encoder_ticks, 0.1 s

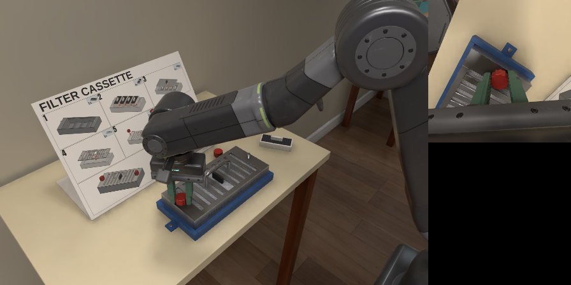R joints -28 42 73 0 64 -98, 581 206 922, 0 0 -100, 81 59 0, 26. Torso joints 414. Base. Camera 155 560 1496, 54 -59 -60, -74 -67 0
1727,2527,2883,2048,2781,937,26,414,0,0,2048

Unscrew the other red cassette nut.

1727,2526,2884,2048,2781,644,41,414,0,0,2048
